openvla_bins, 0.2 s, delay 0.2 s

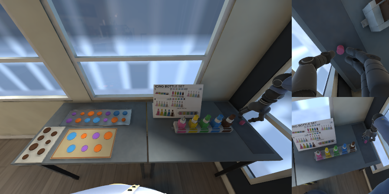R 811 177 786, 1 75 66, -82 -38 44, 31, tips 0 -27 176, 15 26 178, -15 26 178. Base. Camera 1520, -1 -75 -66

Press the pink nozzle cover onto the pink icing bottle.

128 137 135 128 128 128 51 128 128 128 128 128 128 128 128 128 128 128 128
